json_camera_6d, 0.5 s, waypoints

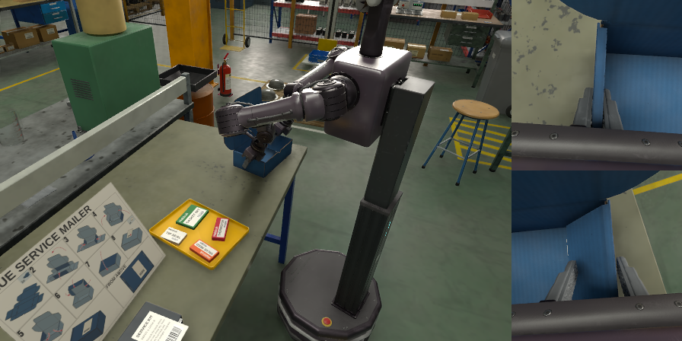R 87 -152 1652, -38 60 70, 56 -46 69, 51. L -42 -27 1510, -40 60 70, 57 -44 70, 10. Base. Camera 1742, 3 -82 -58
{"right": {"position": [0.087, -0.152, 1.652], "rotation": [-0.739, -0.655, 0.160, 0.556, -0.458, 0.694], "gripper": 0.051}, "left": {"position": [-0.042, -0.027, 1.510], "rotation": [-0.721, -0.674, 0.163, 0.567, -0.437, 0.698], "gripper": 0.010}, "base": [0.000, 0.000, 0.000]}

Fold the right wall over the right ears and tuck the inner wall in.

{"right": {"position": [0.089, -0.136, 1.676], "rotation": [-0.761, -0.634, 0.141, 0.562, -0.534, 0.631], "gripper": 0.007}, "left": {"position": [-0.042, -0.025, 1.511], "rotation": [-0.716, -0.676, 0.176, 0.571, -0.421, 0.705], "gripper": 0.008}, "base": [0.000, 0.000, 0.000]}
